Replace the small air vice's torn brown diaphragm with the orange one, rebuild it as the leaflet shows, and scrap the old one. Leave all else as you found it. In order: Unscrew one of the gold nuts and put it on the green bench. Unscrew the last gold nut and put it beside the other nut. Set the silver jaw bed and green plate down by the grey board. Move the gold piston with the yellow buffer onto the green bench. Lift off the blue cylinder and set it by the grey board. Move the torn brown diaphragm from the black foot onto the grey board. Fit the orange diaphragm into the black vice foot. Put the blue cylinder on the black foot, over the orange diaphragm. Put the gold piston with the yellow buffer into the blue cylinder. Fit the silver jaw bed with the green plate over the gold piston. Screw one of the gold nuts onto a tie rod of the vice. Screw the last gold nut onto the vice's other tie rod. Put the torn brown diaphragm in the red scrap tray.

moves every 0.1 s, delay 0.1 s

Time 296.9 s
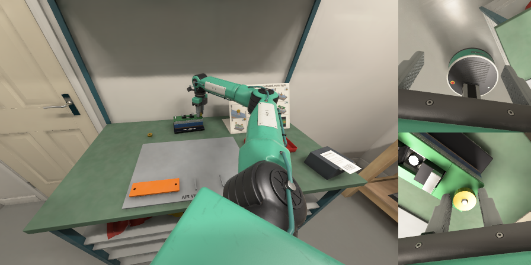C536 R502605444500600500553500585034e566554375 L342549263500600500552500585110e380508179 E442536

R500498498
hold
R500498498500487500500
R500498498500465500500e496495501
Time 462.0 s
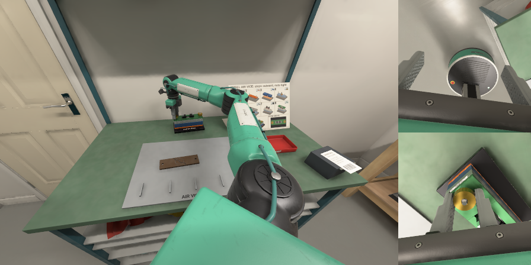C536 R464604435500600500534500594029e540557381 L342548263500600500552500585110e380507179 E442536

hold
hold
hold
R501496498501498500500
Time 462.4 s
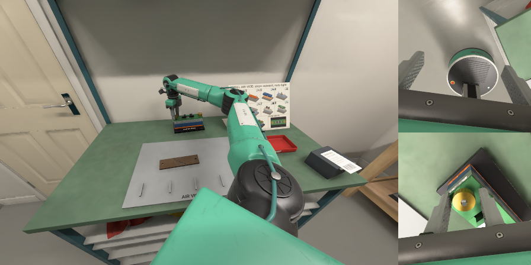C536 R463605435500600500535500594040e539557381 L342548263500600500552500585110e380507179 E442536

R501486498500486500500
R500477497500473500500
R501475491500464500500
R503478482500460500505
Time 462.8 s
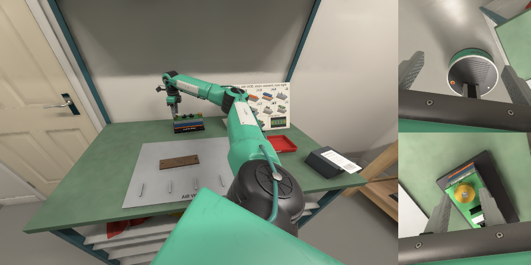C536 R464597434500600500500500600040e540555381 L342548263500600500552500585110e381507179 E442536

R506486470500458500500
R507495460499458500504e522500497
R508499457499458500500e524501496
R508499456499458500504e521502496
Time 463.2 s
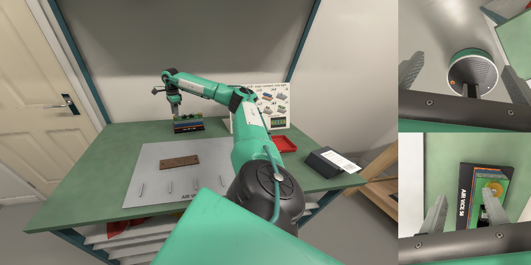C536 R466595419500600500440500580049e550555379 L342549263500600500552500585110e380507179 E442536

R508499455499457500500e519503496
R507499456499458500504
R507499456499458500500
R508499455499457500504
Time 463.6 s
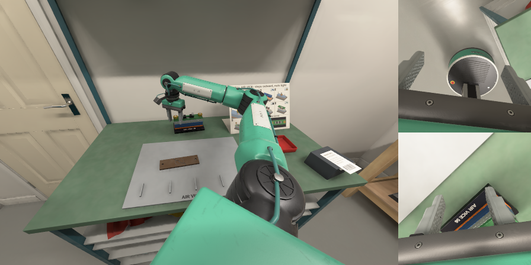C536 R470594400500600501404500528057e559557377 L342549263501600500552500585110e380507179 E442536

R509499455499457500500
R508499455499458500504
R508499455499458500500
R507500457499458500503
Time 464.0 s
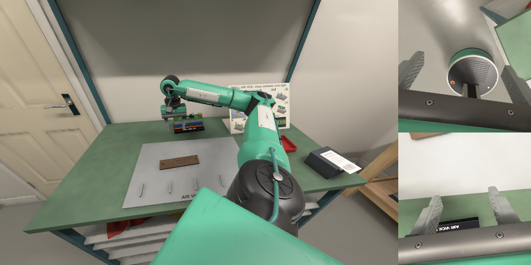C536 R473595384500600501404500472065e563558376 L342549263500600500552500585110e380507179 E442536

R507501458499458500500
R507503461499458500500
R506508467499458500500
R505514473499457500504
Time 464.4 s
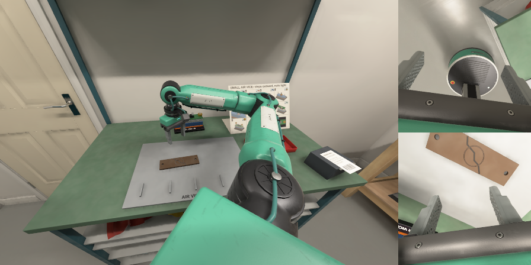C536 R476596367500600501440500420068e567558375 L342549263500600500552500585110e380507179 E442536

R504520480499457500500e502500499 Le500501503
R502523486499459500500
R501523492500463500500
R501521495500470500500
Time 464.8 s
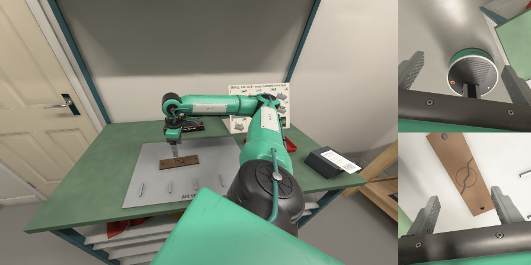C536 R477606359500600500505500400072e568559374 L342548263500600500552500585110e380507179 E442536

R501512497500482500500
hold
hold
hold
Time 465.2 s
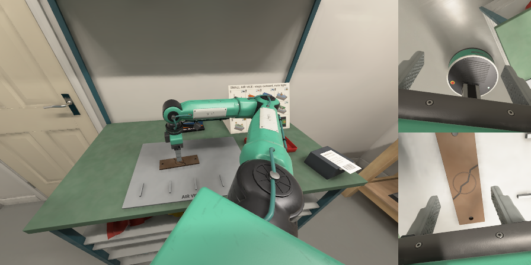C536 R477610359500600500521500402072e568560374 L342548263500600500552500585110e380507179 E442536

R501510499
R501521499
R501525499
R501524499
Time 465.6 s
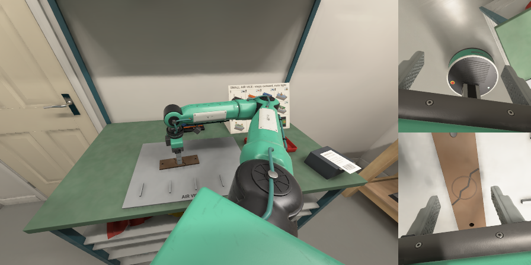C536 R477616359501600500521500402072e569561374 L342548263500600500552500585110e380507179 E442536

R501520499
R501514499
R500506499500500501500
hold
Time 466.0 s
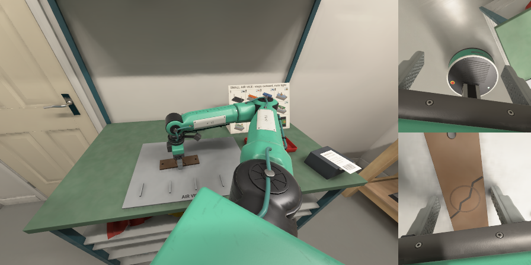C536 R477624359500600500521500402072e569562374 L342548263500600500552500585110e380507179 E442536

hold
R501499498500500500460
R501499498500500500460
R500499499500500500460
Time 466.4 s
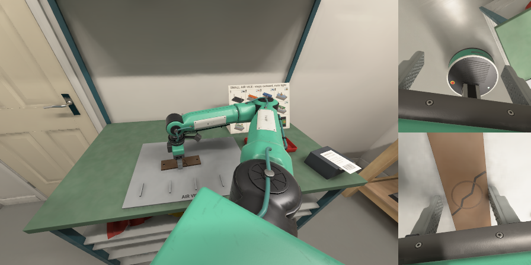C536 R477624359500600500521500402054e569562374 L342548263500600500552500585110e380507179 E442536

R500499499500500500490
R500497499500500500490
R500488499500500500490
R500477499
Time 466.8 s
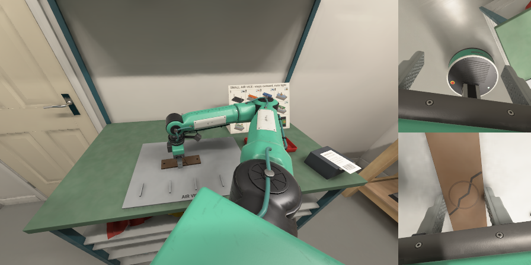C536 R477622359500600500521500402053e569562374 L342548263500600500552500585110e380507179 E442536

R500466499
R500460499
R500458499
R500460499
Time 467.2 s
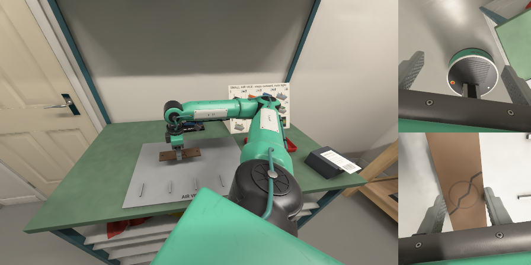C536 R477606359500600500521500402053e569560374 L342548263500600500552500585110e380507179 E442536

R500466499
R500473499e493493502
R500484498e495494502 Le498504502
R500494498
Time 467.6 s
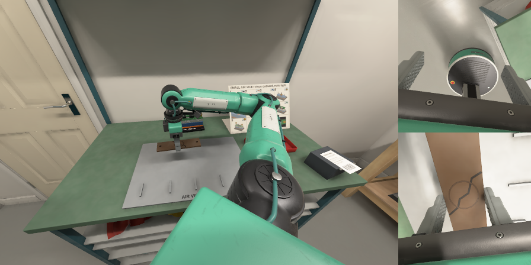C536 R477595359500600500521500402053e567558374 L342548263500600500552500585110e380508179 E442536

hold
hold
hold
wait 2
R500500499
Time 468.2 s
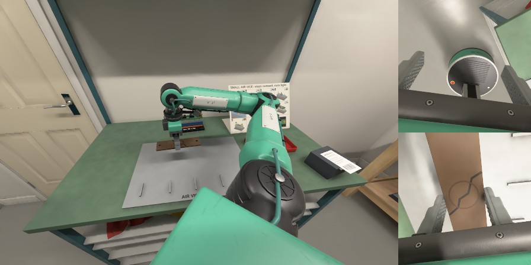C536 R477595359500600500521500402053e567557375 L342548263500600500552500585110e380508179 E442536

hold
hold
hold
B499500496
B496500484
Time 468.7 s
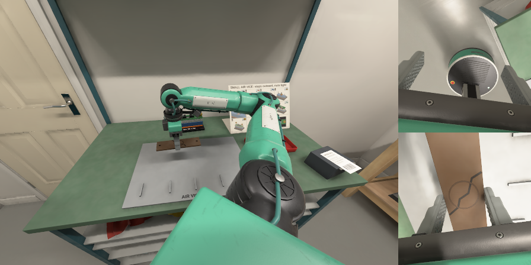C536 R477595359500600500521500402053e568557374 L342548263500600500552500585110e380508180 E442536

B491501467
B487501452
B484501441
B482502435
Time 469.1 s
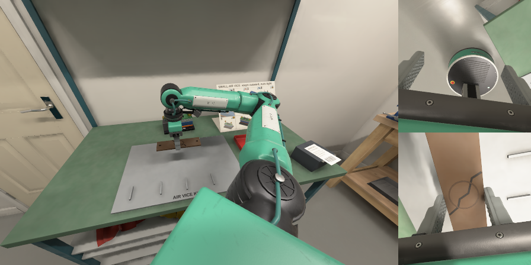C536 R478595359500600500521500402053e573557372 L342548263501600500552500585110e380508182 E442536

B483502436
B484501441
B487501452
B491501466
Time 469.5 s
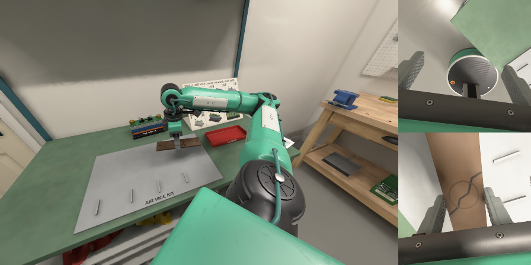C536 R477595359500600500521500402053e570558373 L342548263500600500552500585110e380508181 E442536

B496500483
hold
hold
hold
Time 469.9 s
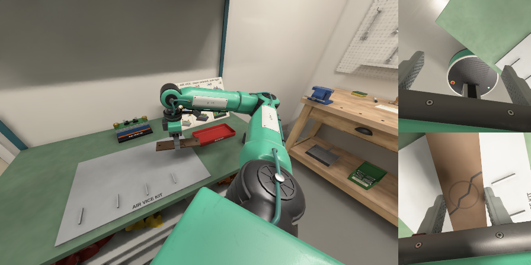C536 R477595359500600500521500402053e567557375 L342548263500600500552500585110e380508179 E442536

hold
R509498508500499500500
R517499519501497500500
R525499529500496500500 L500500499
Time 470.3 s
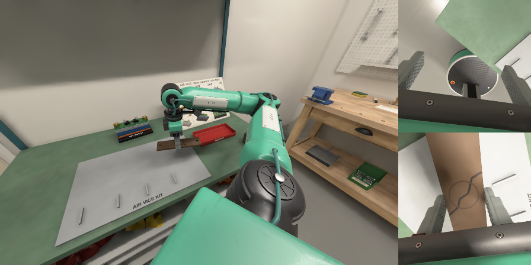C536 R479595362500600500522500402053e572558373 L342548263500600500552500585110e380508179 E442536

R530498535500496500500
R533498539500495500500
R534499540501495500500
R534499540501495500500
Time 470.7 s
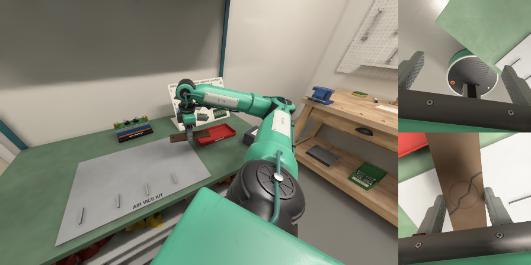C536 R491595376500600499528500404053e581560368 L342548263500600500552500585110e380508179 E442536

R533498540501495500500
R534498540501495500500
R534499540500494500500e510504491
R533500539500494499500e507504494
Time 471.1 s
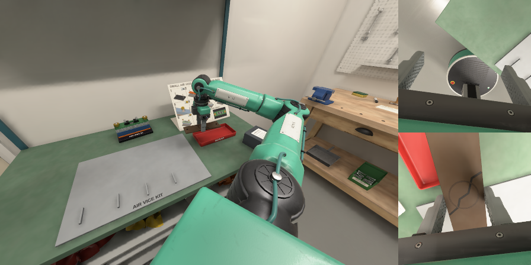C536 R507595396500600500536500407053e592562361 L342548263500600500552500585110e380508179 E442536

R532502538501495499500e505502495
R528509534501496500500e504502496
R524518528501497500500
R516527519501498500500
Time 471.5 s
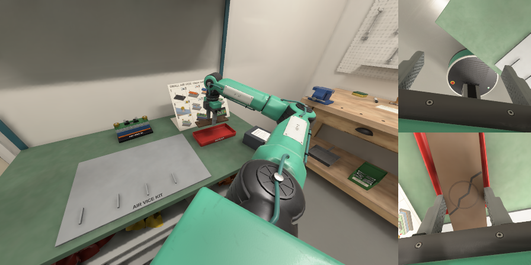C536 R520599412500600499543500410053e594563358 L342548263500600500552500585110e380508179 E442536

R509531510501498500500
R504529503
R501523499
R500513498
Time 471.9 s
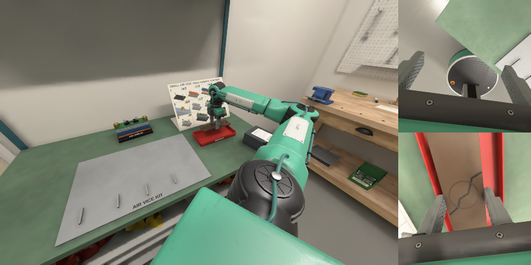C536 R524612417500600500545500411053e596563357 L342548263500600500552500585110e380508179 E442536

hold
hold
R500498499
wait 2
R500498499
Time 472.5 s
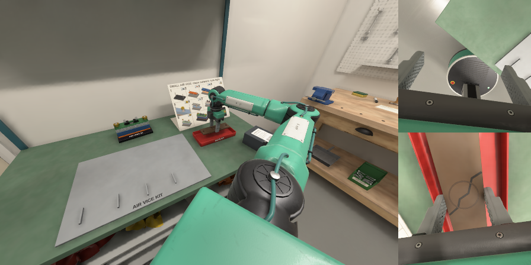C536 R524614417500600500545500411053e596563357 L342548263500600500552500585110e380508179 E442536

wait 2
R501506496500499500500
R502515494
R502519495500499500500
R501519497
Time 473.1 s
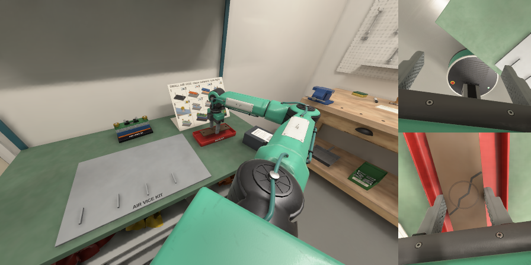C536 R524619416500600500546500411053e597563356 L342548263500600500552500585110e380508179 E442536

R500515499
R500509499e497503501
hold
hold
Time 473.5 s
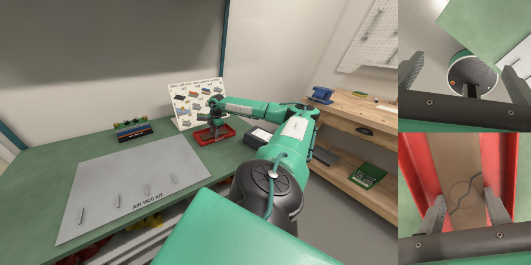C536 R524625416500600500546500411053e597563357 L342549263500600500552500585110e380508179 E442536

hold
R500499499500500500513
hold
hold
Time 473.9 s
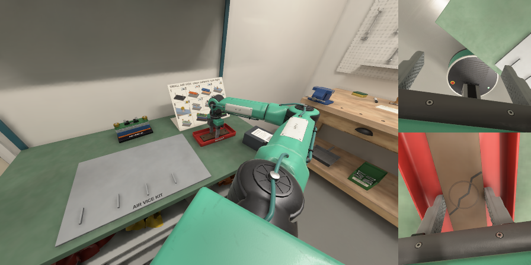C536 R524625416500600500546500411066e596563357 L342549263500600500552500585110e380508179 E442536

hold
R501493498
R501484499
R500473499
